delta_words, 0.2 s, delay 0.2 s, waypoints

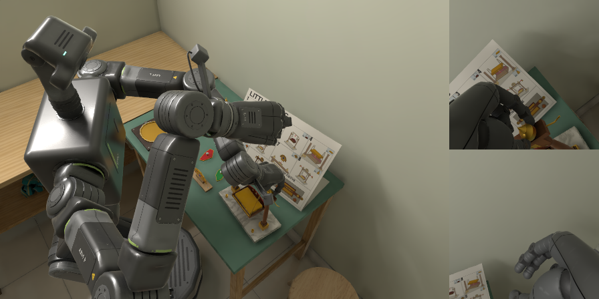R 82 478 462, 22 82 54, 98 -20 -9, 22, tips 15 28 125, 24 65 126, 7 65 125, -10 40 66, -22 39 60. L 138 862 535, 3 100 2, -84 4 -54, 1, tips 5 -36 124, 24 -61 125, 7 -44 70, -9 -41 63, -21 -40 57. Base. Camera 1110, 0 77 63, 100 0 0

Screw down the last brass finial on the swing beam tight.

R right 1 up 1 tipnear 1 ccw 1 open 1t500499500i500500500m500500500r500500500l500500500 L up 1 tipaway 0 close 1t494500500i506501500m500500498r500500499l500500499 B500500500
